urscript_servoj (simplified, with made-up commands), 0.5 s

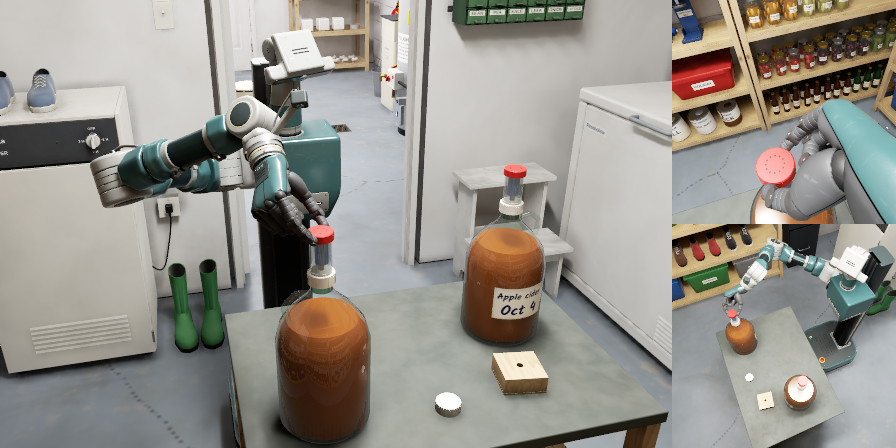R joints 108 38 -76 93 -113 76 -77, 652 -53 363, 36 58 -73, 86 -52 1, 23, tips 15 20 124, 15 72 125, 7 44 68, -10 41 60, -21 40 55. Torso joints 466. Base. Camera 1525 -219 792, -88 20 -43, 23 97 -1
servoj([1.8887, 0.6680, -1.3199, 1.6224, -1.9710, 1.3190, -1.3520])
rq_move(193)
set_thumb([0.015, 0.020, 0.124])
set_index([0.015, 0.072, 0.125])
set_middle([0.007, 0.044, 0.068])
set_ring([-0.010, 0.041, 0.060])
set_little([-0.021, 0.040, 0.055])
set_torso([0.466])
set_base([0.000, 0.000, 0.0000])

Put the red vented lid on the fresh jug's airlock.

servoj([1.8910, 0.6657, -1.3193, 1.6195, -1.9686, 1.3225, -1.3533])
rq_move(172)
set_thumb([0.015, 0.014, 0.124])
set_index([0.014, 0.079, 0.125])
set_middle([0.006, 0.044, 0.068])
set_ring([-0.010, 0.041, 0.061])
set_little([-0.021, 0.040, 0.056])
set_base([0.000, 0.000, 0.0002])
